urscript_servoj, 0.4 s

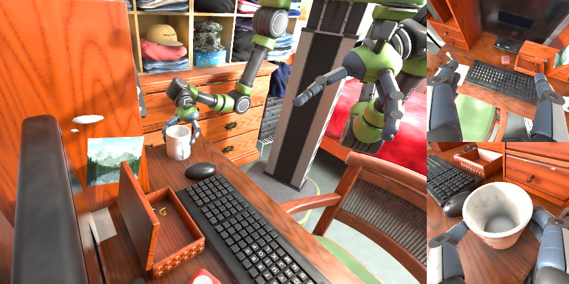R joints 20 13 102 71 -100 43, 642 -225 62, 78 40 -48, 46 -89 0, 77, tips 0 -46 145, 12 48 147, -12 49 147. L joints 12 46 114 55 -107 98, 697 231 352, 78 -5 -62, -6 -100 0, 126, tips 0 75 145, 12 -74 147, -12 -74 147. Torso joints 435. Camera 1116 263 510, -68 -48 -56, -62 79 7
servoj([0.3571, 0.2231, 1.7872, 1.2321, -1.7486, 0.7422]) # right
rq_move(99) # right
set_thumb([0.000, -0.046, 0.145]) # right
set_index([0.012, 0.048, 0.147]) # right
set_middle([-0.012, 0.049, 0.147]) # right
servoj([0.2039, 0.8031, 1.9810, 0.9541, -1.8733, 1.7049]) # left
rq_move(0) # left
set_thumb([0.000, 0.075, 0.145]) # left
set_index([0.012, -0.074, 0.147]) # left
set_middle([-0.012, -0.074, 0.147]) # left
set_torso([0.435])

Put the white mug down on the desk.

servoj([0.3578, 0.2228, 1.7858, 1.2325, -1.7486, 0.7405]) # right
rq_move(63) # right
set_thumb([0.000, -0.058, 0.145]) # right
set_index([0.012, 0.058, 0.147]) # right
set_middle([-0.012, 0.059, 0.147]) # right
